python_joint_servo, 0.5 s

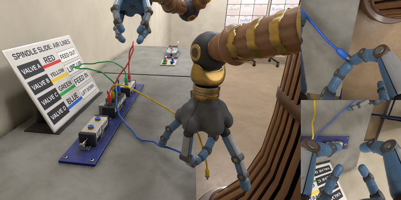R joints 40 49 -79 116 75 -79 9, 550 86 330, -7 65 -76, 55 66 51, 60, tips 0 -40 179, 40 0 179, 0 40 179, -40 0 179. L joints 96 68 -141 130 38 -72 110, 316 353 44, 1 0 -100, -56 -83 0, 0, tips 0 10 163, 123 0 174, 0 -9 161, -120 0 175. Torso joints 555. Base. Camera 359 855 414, 15 -91 -38, -99 -16 0
right.servo_j([0.699, 0.857, -1.382, 2.033, 1.309, -1.384, 0.160])
right.gripper.move(0.060)
right.move_thumb(0.000, -0.040, 0.179)
right.move_index(0.040, 0.000, 0.179)
right.move_middle(0.000, 0.040, 0.179)
right.move_ring(-0.040, 0.000, 0.179)
left.servo_j([1.670, 1.192, -2.460, 2.275, 0.655, -1.251, 1.918])
left.gripper.move(0.000)
left.move_thumb(0.000, 0.010, 0.163)
left.move_index(0.123, 0.000, 0.174)
left.move_middle(0.000, -0.009, 0.161)
left.move_ring(-0.120, 0.000, 0.175)
torso.move(0.555)
base.move(0.000, 0.000, 0.000)

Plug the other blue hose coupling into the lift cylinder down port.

right.servo_j([0.698, 0.858, -1.381, 2.033, 1.309, -1.385, 0.162])
right.gripper.move(0.061)
left.servo_j([1.705, 1.344, -2.339, 2.327, 0.871, -1.042, 1.674])
left.move_thumb(0.000, -0.008, 0.146)
left.move_index(0.115, 0.000, 0.177)
left.move_middle(0.000, 0.016, 0.137)
left.move_ring(-0.115, 0.000, 0.177)
torso.move(0.554)
